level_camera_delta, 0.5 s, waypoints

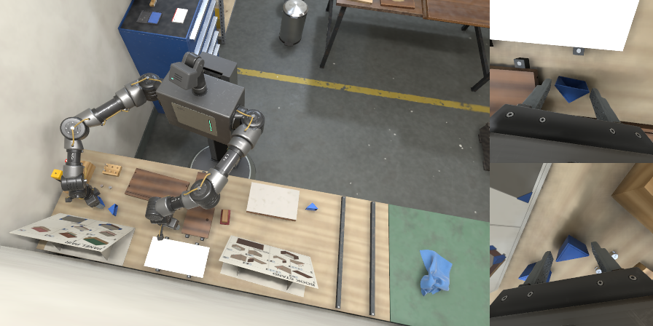R -763 1479 421, 0 100 0, -59 0 81, 74. L -366 1480 293, 0 100 0, -95 0 33, 74. Base. Camera 1518, 1 92 40, 100 -1 0

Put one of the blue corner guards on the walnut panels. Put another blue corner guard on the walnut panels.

R501518499500500500479 L501518500500500501479 B500500500
